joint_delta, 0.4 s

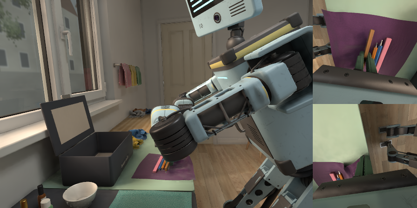R joints 86 33 -91 129 58 -92 5, 314 -99 17, 0 0 -100, -100 -1 0, 2. L joints 91 19 -88 108 65 -91 -11, 391 27 27, 0 -1 -100, 99 -16 0, 9. Torso joints 409. Base. Camera 332 792 389, 13 -98 -14, -99 -13 -5

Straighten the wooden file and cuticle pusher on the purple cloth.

R500500499500502498500498 L501501501500501498500497
